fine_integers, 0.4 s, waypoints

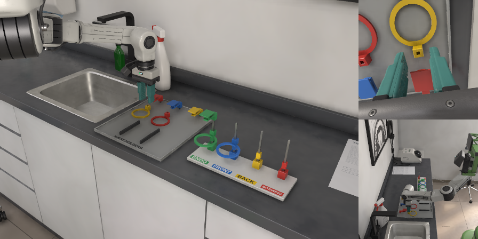R 861 176 59, 0 0 -100, -7 100 0, 33. Base. Camera 27 -685 647, 67 56 -50, 65 -76 1
86144,17613,5870,1165,-31385,29,3325,0,0,0

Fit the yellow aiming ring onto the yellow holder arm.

86123,17474,2520,1186,-31399,35,3325,7,17,-1
